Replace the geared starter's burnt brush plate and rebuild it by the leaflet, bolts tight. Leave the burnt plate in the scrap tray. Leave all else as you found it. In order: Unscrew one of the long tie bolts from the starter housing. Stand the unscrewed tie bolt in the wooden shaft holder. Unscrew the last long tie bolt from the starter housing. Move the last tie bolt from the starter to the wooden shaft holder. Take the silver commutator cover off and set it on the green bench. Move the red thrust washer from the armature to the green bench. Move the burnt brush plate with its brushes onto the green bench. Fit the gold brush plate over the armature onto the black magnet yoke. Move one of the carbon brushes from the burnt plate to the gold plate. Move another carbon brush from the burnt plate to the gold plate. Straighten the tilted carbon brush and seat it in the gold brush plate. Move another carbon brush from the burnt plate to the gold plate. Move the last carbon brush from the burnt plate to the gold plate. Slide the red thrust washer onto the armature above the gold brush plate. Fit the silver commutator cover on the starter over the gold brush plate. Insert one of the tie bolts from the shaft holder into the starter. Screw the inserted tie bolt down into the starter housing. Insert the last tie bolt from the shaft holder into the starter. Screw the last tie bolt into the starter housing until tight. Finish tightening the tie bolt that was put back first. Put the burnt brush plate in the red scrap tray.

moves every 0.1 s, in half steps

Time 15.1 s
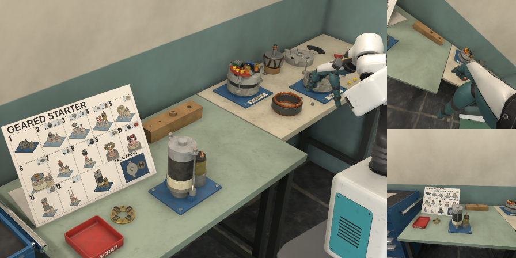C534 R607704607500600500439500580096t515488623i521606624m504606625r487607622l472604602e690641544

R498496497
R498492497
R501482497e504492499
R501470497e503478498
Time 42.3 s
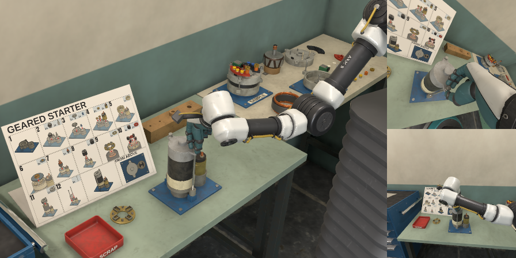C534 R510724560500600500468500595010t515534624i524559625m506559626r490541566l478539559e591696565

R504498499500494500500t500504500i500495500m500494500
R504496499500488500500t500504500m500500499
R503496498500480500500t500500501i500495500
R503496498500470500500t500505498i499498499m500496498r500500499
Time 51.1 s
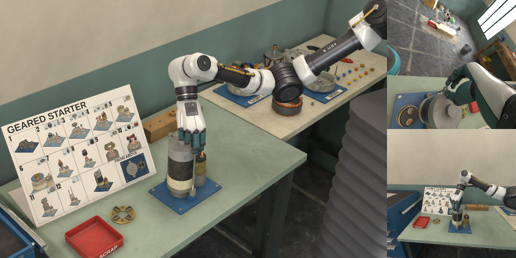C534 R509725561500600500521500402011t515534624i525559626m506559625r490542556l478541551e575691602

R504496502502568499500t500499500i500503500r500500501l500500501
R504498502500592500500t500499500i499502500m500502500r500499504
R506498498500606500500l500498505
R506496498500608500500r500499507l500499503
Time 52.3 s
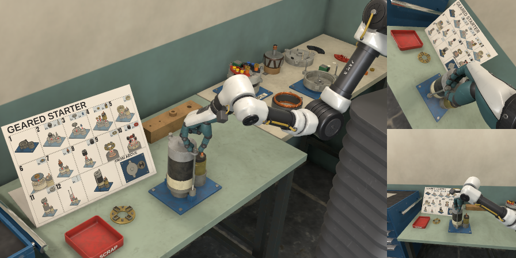C534 R510725561500600499407501537014t515532624i524562626m506561625r490540566l479539559e602709579

R502498496502608499500l500500501
R502496496503608498500t500499500
R502496496503600498500
R503496498502586499500
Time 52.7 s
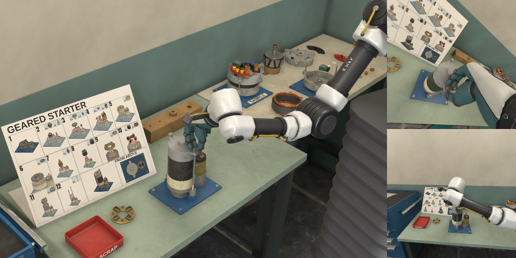C534 R510725560500600500454500589015t515532624i524562626m506561625r490540566l478539560e594700567

R504496499500554500500
R503494501
hold
hold
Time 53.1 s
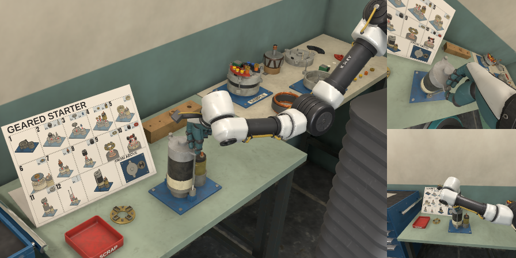C534 R510725561500600500470500595015t515532624i524562626m506561625r490540566l478539560e590696565

hold
Rt500504500i500494499m500496500
R502498496500498500500
R503496498500496500500t500504500i500495500m500496500
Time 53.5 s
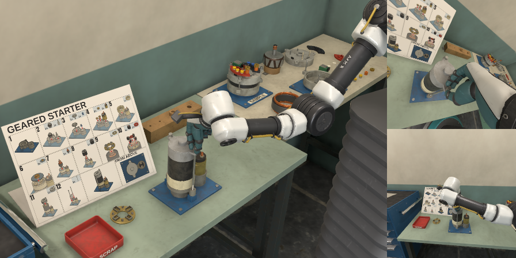C534 R510725560500600500469500595008t515535624i524557625m506558625r490540566l478539560e590695565

R503496498500494500500t500504500i500496500m500496500
R504496499500488500500t500504500i500501500m500495500
R505498497500482500500t500501500i500499500m499500500
R505498497500470500500t500505498i499496499m500498499r500500499l500500499
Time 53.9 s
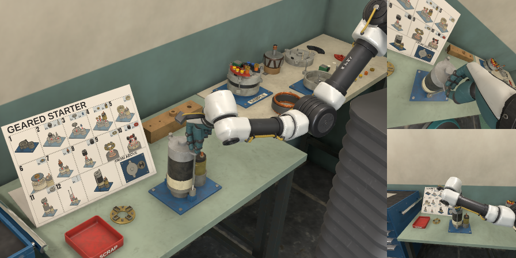C534 R510725560500600500460500592005t515537625i524557626m506557626r490540566l478539560e592697565

R503496498500458500500t501511496i498492498m500495497r500500497l501500497
R504498499500432500500i498493497
R504498499498406501500i498493497r500500497
R506496501498392501500t501512495m499493496r500500497l501500497
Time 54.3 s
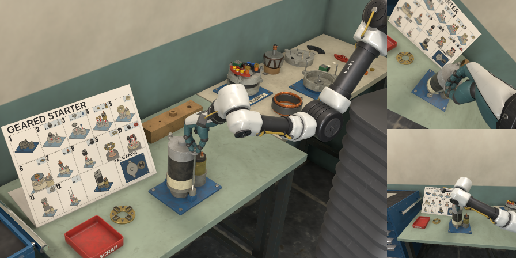C534 R510725560501600500419501559003t516538624i524556625m506557625r490540563l479539557e599704571

R504496502499386503500t501513495i498492497m499492496
R503496501501388502500t500513495i498491497r500500497
R503496501500386500500r500500497l500500498
R501496502500386500500l500500498
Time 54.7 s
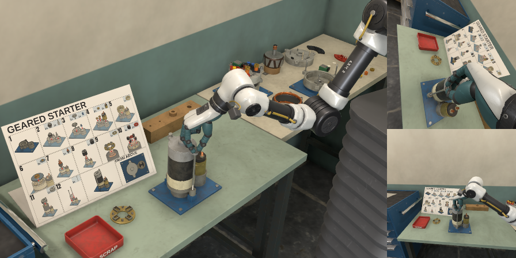C534 R510725561500600500401501484003t516539623i523556625m506556625r490540560l479539554e602710587

R501496502498386501500r500501497l500501498
R501496502498386501500
R501496502499388498500
R501496502499388498500r499501499l500501499
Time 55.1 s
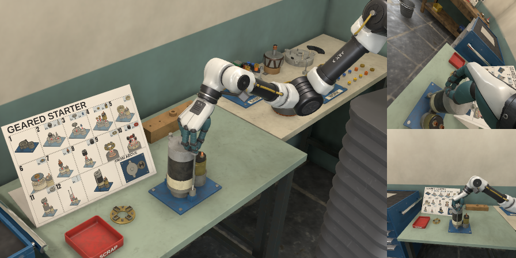C534 R510725561500600500442500418003t515538623i523555625m506556625r490541557l479540552e593705607

R500496500499388498500
R500496500500388500500
R500496500500392500500r500501499l500501499
R500496500500408500500
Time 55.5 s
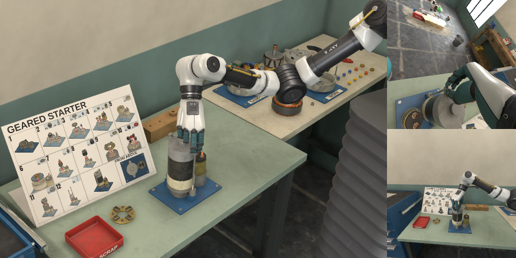C534 R510725561500600500515500401003t515538623i523555625m506556625r490542557l478542551e579695606

R500496500499430498500
R502496499500460500500
hold
hold
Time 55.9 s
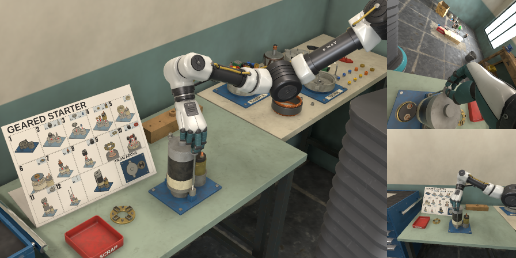C534 R509725561500600499538499408002t516538623i523555625m506556625r490542556l478542551e573689599

Rt500511496i499493497m500495497r500501499
hold
Rt500506498i499497499m500497499
R502496499500502500500t500501500i499500500m500499500r500499500
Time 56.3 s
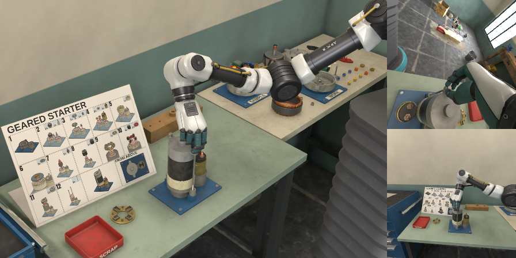C534 R509725561500600500538500408003t516538624i524556625m506556625r490543556l478542551e573689599

R503496498500508500500t500498500i499502500m500502500
R503496498500518500500t500496500i500504500m500505500
R503496498500526500500m500504500
R503498498500534500500
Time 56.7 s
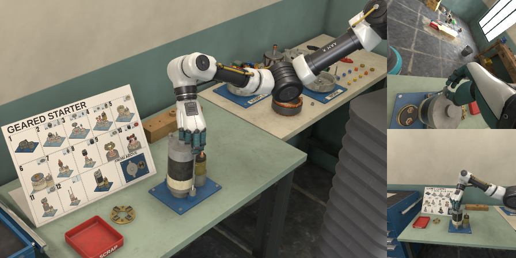C534 R509724561500600500525500403011t515534624i524559625m506560625r490542556l478542551e575691601

R503498501500554500500i500503500m500501500r500499502l500499501
R504498502500580500500t500499500m500501500r500499504l500499503
R506496501500600500500r500499503l500499503
R506496498500606500500t500499501r500499506l501498505
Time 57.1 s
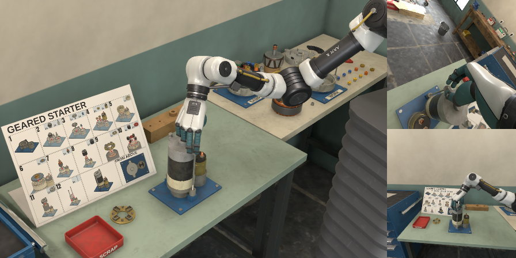C534 R510725561500600500468500405013t515533624i524562625m506561625r490541559l478541553e584699609

R505496497500608500500t500499501l500500503
R505498497500608500500l500500503
R502498496500608500500m501501500r500500502l500500503
R503498498502608499500r500500502l500500502
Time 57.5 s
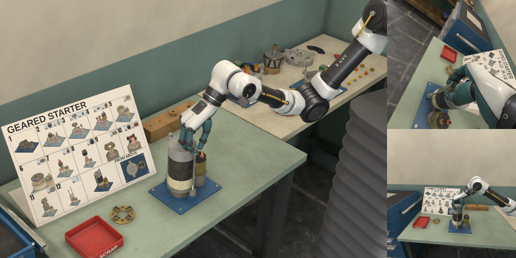C534 R510724561500600499412500452015t515532625i524562625m506562625r490540564l478540558e597708602

R503498498502608499500
R503498498502608499500r500500502l501500501
R502498496502608499500l501499501
R502498496503608498500
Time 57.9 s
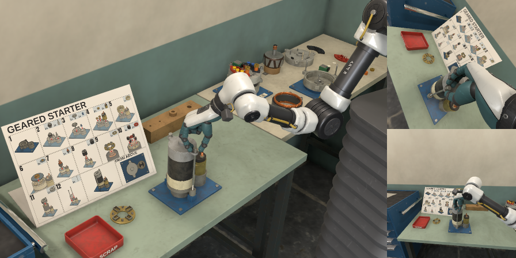C534 R510724561500600498403500526015t515532625i524562625m507562625r490540566l479539559e603709582

R502498496503606498500
R502498496503606498500
R502498496502604499500
R502496499502594499500
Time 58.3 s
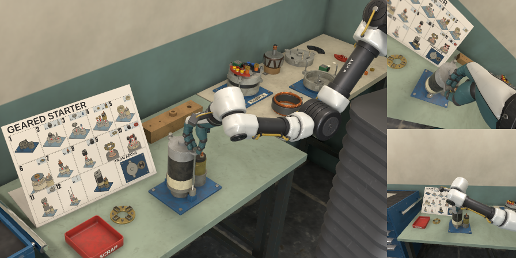C534 R510725560500600499445500584015t515532625i524562625m507562625r490540566l479539559e596702569

R503494498502570499500
R504494499502536499500
R504496499500510500500
hold
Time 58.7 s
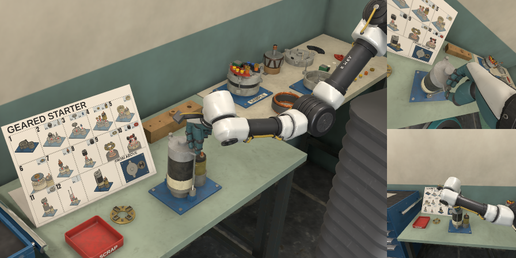C534 R510725560500600500466500594015t515532625i524562625m507562625r490540566l479539559e591696565

hold
R502498499500498500500t500506500i500495500m500496500
hold
R503498498500496500500t500506500i500494500m500496501
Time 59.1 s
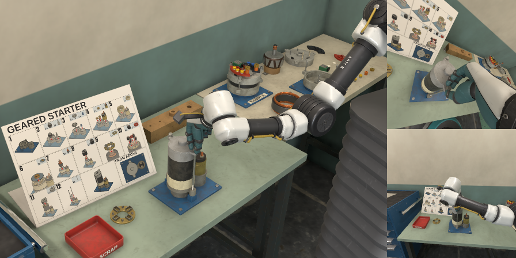C534 R510725560500600500465500594008t515536625i524558626m507559625r490540566l479539559e591696565

R503496498500494500500t500500499i500494500m500495501
R504496499500488500500i500494500m500495500
R504496499500480500500t500505499i499498499m499498499
R504498499500470500500t501512497i499496498m499497497r500501498l500500499
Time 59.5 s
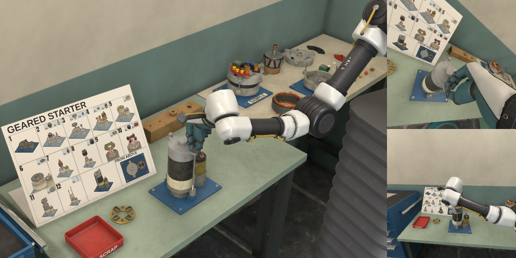C534 R510725560500600500455500590005t516536625i524556626m506556626r490540566l479539559e593698566

R505498497498458501500t501518495i498494497m499495497r500500497l500500497
R504496499498432501500t501519493i498491496m500493496l501500497
R504496502501408502500r500500497
R502496503501392502500i498490496m500492496r500500497l501501498
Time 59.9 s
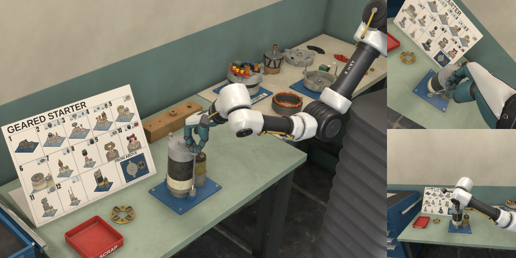C534 R510725560500600500417500556002t515540624i524556626m506556625r490540563l479539556e600705571

R502496503501390502500t502516494l500500498
R502496503499388503500r500500497l500500498
R501496502498388501500r500500497l500500498
R501496502500388500500
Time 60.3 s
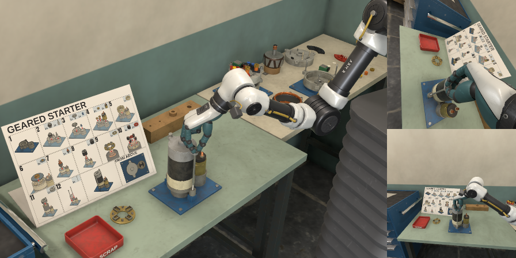C534 R510725561500600500402500481001t515540624i525555625m507556625r491540559l479540554e602710588

R501496502500388500500r500501498l500501498
R500496500500390500500
R500496500500388500500
R500496500500388500500i497490496r499501499l500501499
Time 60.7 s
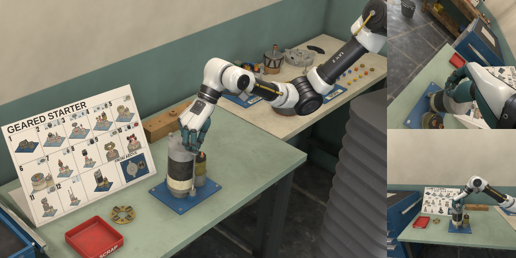C534 R510725561500600501444500417001t515540624i525555625m507556625r491541558l479541552e593705607

R500496500499388498500
R499496498499392498500
R499496498500396500500r500501499l500501499
R501496497498410501500
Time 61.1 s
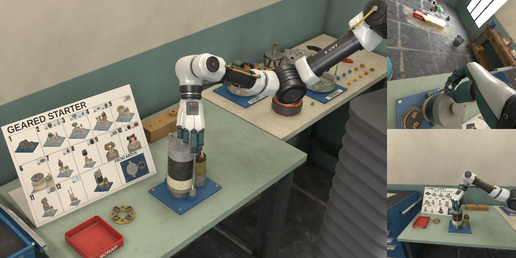C534 R509725561500600500515500401001t515540624i524555625m506556625r490542557l478542551e579695606

R501496497498430501500
R502496499500460500500r500501499
hold
hold
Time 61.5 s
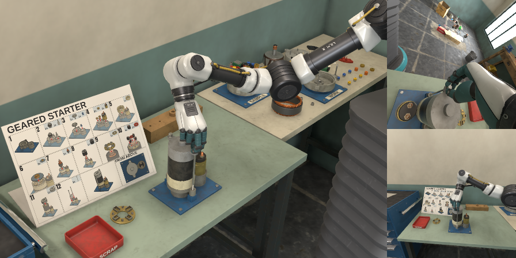C534 R509725561500600500539500408001t515540624i524555625m506556625r490543556l478542551e573688599

Rt502513495i498491497m499494497
Rt502511496i498492497m499495497
R503496498500502500500t501506499i499496499m500497499
R503496498500504500500t500500501i499500500m501500500
R503496498500508500500t500498500i500502500m501503500
R503496498500516500500t500497499i500504500m500505500
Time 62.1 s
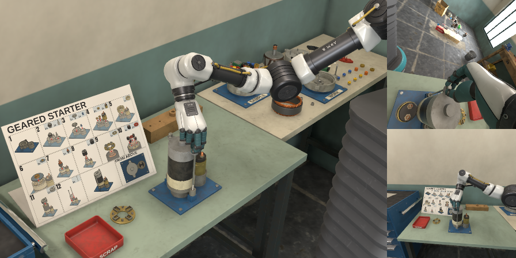C534 R509725561500600500536500407004t515537625i524557626m507556625r490543556l478542551e573689599

R503496498500526500500t500495499i500506500m500507500r500499502l500499501
R503496498500534500500t500494499i499506499m500505500r500498506l501497503
R504498499500554500500t500496500i499503500m500502500r500499505l500499504
R504498502500582500500r500499503l501498504
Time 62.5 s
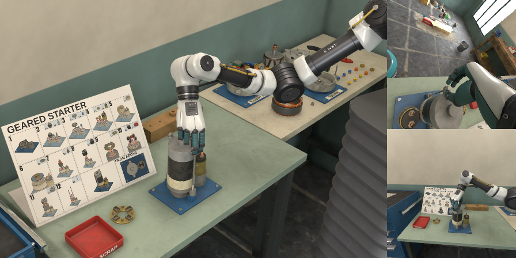C534 R509725561500600500512500401016t515532624i523563625m507563625r490541560l478540553e578693604

R506498501500602500500i500499500m500499500r500500502l500499506
R504496499500610500500t500501500r500500502
R505496497500610500500r500500502
R505496497500608500500r500500502
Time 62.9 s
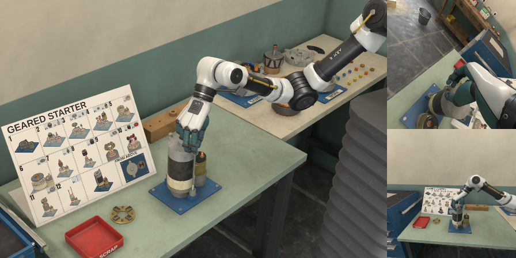C534 R510725561500600500443500418015t515532624i523562625m506562625r490541563l478539559e591704609

R502498496500610500500r500500502
R503498498500610500500r500500502
R503498498502610499500r500500502
R503498498502608499500
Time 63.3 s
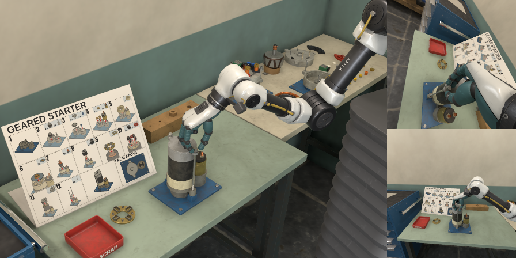C534 R510725561500600498402500482015t515532624i523562625m506562625r490541565l478539559e601710592

R502498496502608499500
R502498496503610498500
R502498496503610498500
R502498496503608498500
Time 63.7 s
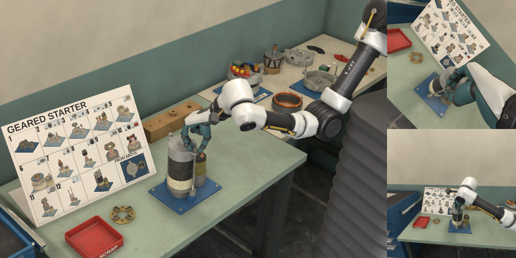C534 R510725561500600499416500555015t515532624i523562625m506562625r490541566l478539559e601706574

R502498496502604499500
R502494499502596499500
R503494498502572499500
R504494499500536500500
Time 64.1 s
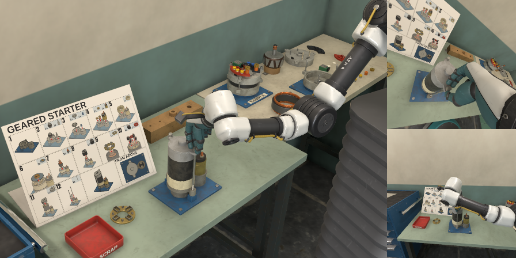C534 R510725561500600500466500594015t515532624i523562625m506562625r490541566l478539559e591696565

R504496499
hold
hold
R501496497502498499500t500504500i500496500m500495500
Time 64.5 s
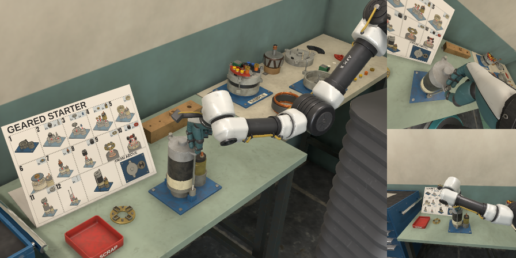C534 R510725561500600500471500596015t515532624i523562625m506562625r490541566l478539559e590696565

hold
R501496497500496500500t500504500i500496500m500495500
R503498498500494500500t500504500i500495500m500495500
R504498499500488500500t500504500m499500500
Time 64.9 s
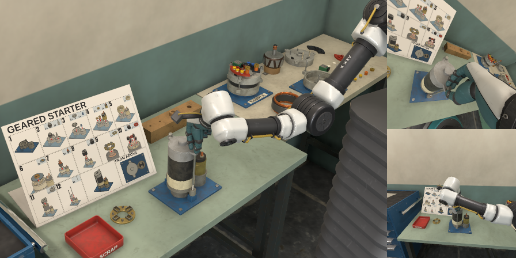C534 R510725560500600500468500595006t515536624i524557625m507557625r490541566l478539559e590695565

R504496499500480500500t500499500i500495500m500501500
R504498499500470500500t501504499i500498499m500497499
R504498499500458500500t501509497i499497498m500494498r500500498l501500498
R504498499500432500500t501513496i498496498m500492497r500500497
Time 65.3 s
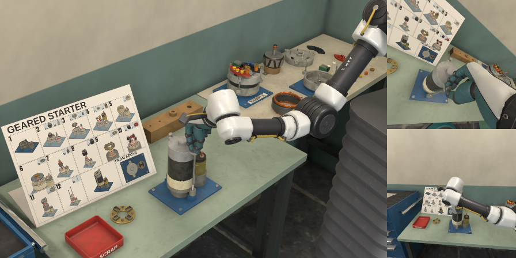C534 R510725560501600500450500587004t516537624i524555625m506556625r490541565l478539559e594699567

R504496499498406501500m499494497l501501497
R506496501498390501500t500511496i499494498r500500497
R504496502500388500500t500511496i499493497m499494497r500500497l501500498
R502496503501388502500t500512496i499491497m500493497l500500498
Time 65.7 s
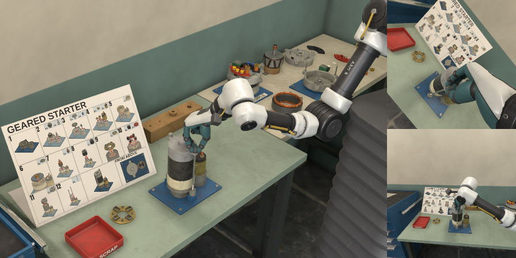C534 R510725560501600500406501533002t516539624i524556625m505555625r490541562l479540556e602708578

R501496502498388501500t500514495m500493497r500500497l500500498
R501496502498386501500t500515494l500500498
R501496502500384500500i497492497r500501497l500501498
R501496502500386500500l500501498
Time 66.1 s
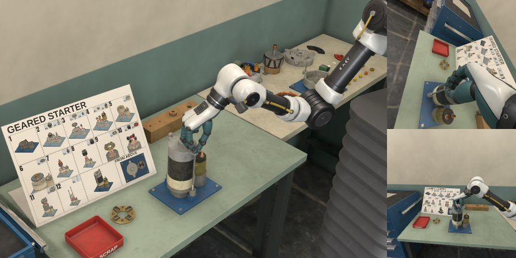C534 R510725561500600500410500456000t516539624i524555625m506554625r491541559l479540553e599709598

R500496500500386500500
R498496501499386498500t500514495i498491496r499501498l500501498
R498496501499386498500
R498496501499388498500
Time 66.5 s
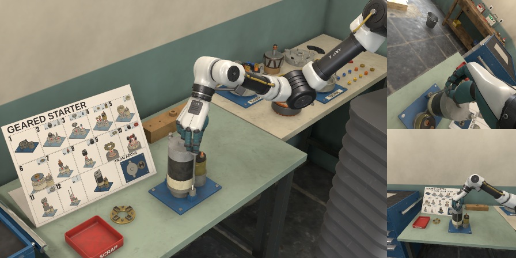C534 R510725561500600501469501405001t515539624i524555625m505554625r490542556l478541551e586700609

R499496498499392498500
R499496498499410498500
R499496498499428498500
R502494499500458500500
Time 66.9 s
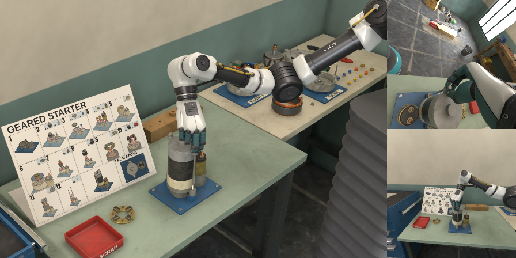C534 R509725561500600500532499405001t516539624i524555625m506553625r490542556l478541551e574690600

hold
Rt499515494r500501500
hold
Rt498512496i498492497m500496498
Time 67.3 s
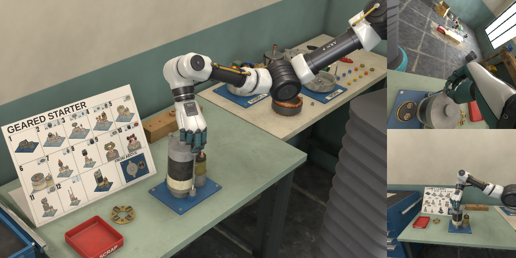C534 R509725561500600500539500408001t515539624i524555625m506554625r490543556l478541551e573688598

Rt499506498i499496499m500498499
R502496499500504500500t501500500i500499500m500499500r500499500
R503496498500510500500t500498500i500502500m500502500
R503496498500516500500t500496500i500504500m500504500
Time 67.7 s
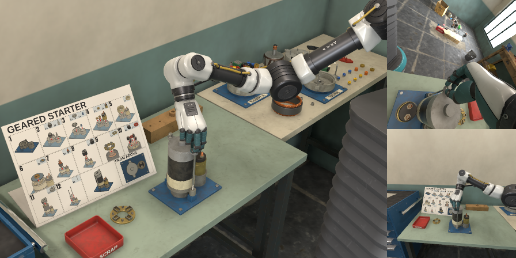C534 R509724561500600500536500407003t516537624i524556626m506554625r490542556l478541551e573689599

R503496498502526499500t500496500i500505500m500505500
R503498498502534499500
R503498501500554500500m500504500r500500501l500500501
R504498502500580500500t500499500r500500503l500499501
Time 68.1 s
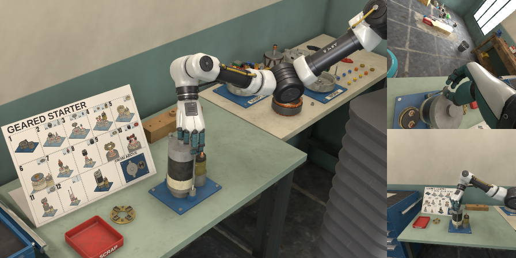C534 R509725560501600500512500401012t515533624i524561626m506559625r490542556l478541551e577693604

R507496503500600500500i499500500r500499504l500498505
R507496500500608500500t500499500m501501500r500499507l500499504
R505496497500610500500l501498504
R504498495500608500500r500500504l501499504
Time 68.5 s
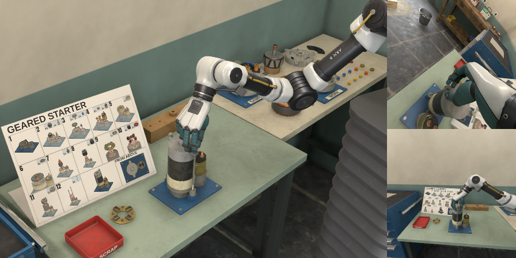C534 R510724561501600500443500418014t515533624i523561626m506561625r490541563l478540556e591704609

R502498496501608502500m500501500r500500502l501499504
R503498498503608501500r500500502
R503498498502608499500
R503498498502608499500
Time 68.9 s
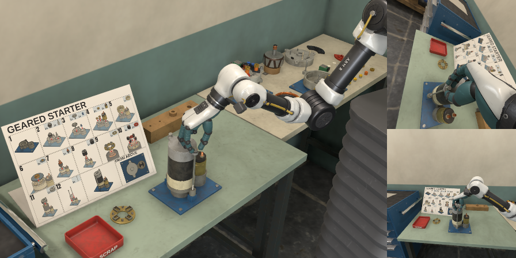C534 R510724561500600499402500479014t515532624i523561626m506562625r490541566l479539559e601710592

R502498496502608499500
R502498496503608498500
R502498496503608498500
R502498496503608498500
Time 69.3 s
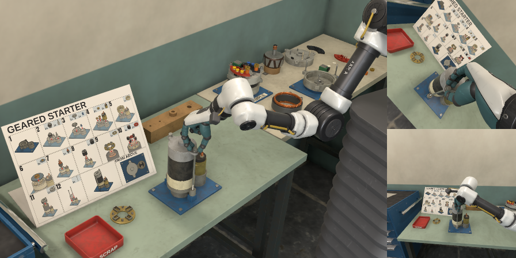C534 R510724561500600499415501552014t515532624i523561626m506562625r490541566l479539559e601706574

R502498496502602499500
R502496499502594499500
R504494499502570499500
R504494499502536499500
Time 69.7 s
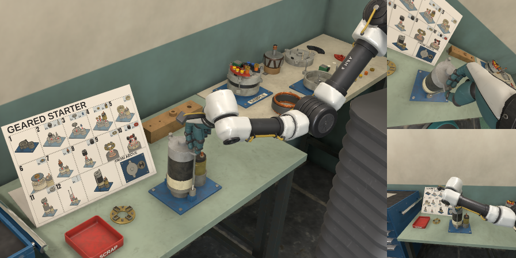C534 R510725561500600500463500593014t515532624i523561626m506562625r490541566l479539559e591697566

hold
R504496499500500500500
R503496498
Rt500504500i500495500m500496500
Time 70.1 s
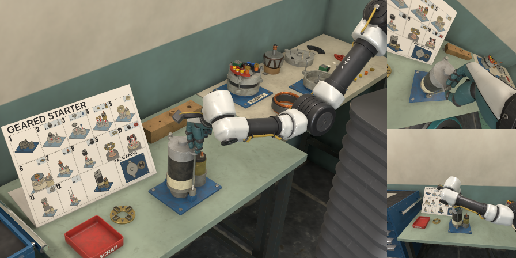C534 R510724561500600500467500594014t515532624i523561626m506562625r490541566l479539559e591696565

hold
Ri500494500m500495500
R503498498498498501500t500504500i500494499m500495500
R503498498498494501500t500499500i500499499m500495500
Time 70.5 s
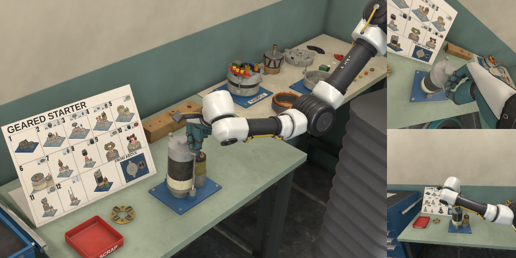C534 R510724560500600500466500594006t515536624i524556626m506557625r490541566l479539559e591696565

R504496499500488500500t500501500i500498500m500499500
R503496498500480500500t500507497i499496498m500498498r500500499l500501499
R505496497501472502500t501512496i498492498m500496497r500500497l501500497
R506496498501458502500
